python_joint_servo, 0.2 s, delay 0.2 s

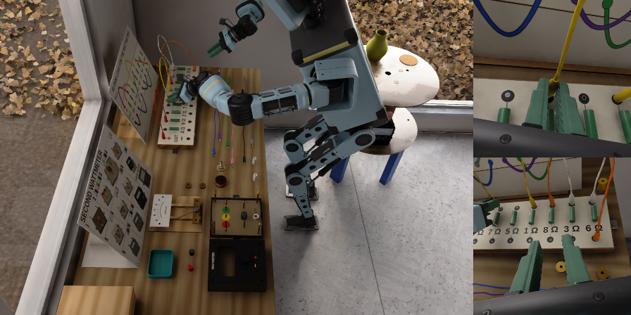R joints 124 52 -102 135 -146 70 84, 525 -164 181, 77 16 -62, 21 -98 0, 24. L joints 110 16 -102 82 -153 55 84, 698 31 68, 79 -13 -60, -16 -99 0, 10. Torso joints 370. Base. Camera 458 1596 1420, -3 -67 -74, -100 0 4
right.servo_j([2.167, 0.909, -1.774, 2.356, -2.549, 1.225, 1.472])
right.gripper.move(0.024)
left.servo_j([1.918, 0.287, -1.776, 1.426, -2.674, 0.965, 1.465])
left.gripper.move(0.010)
torso.move(0.370)
base.move(0.000, 0.000, 0.000)

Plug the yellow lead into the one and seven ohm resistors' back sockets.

right.servo_j([2.166, 0.908, -1.774, 2.348, -2.547, 1.220, 1.469])
left.servo_j([1.875, 0.271, -1.781, 1.378, -2.711, 0.935, 1.476])
left.gripper.move(0.000)
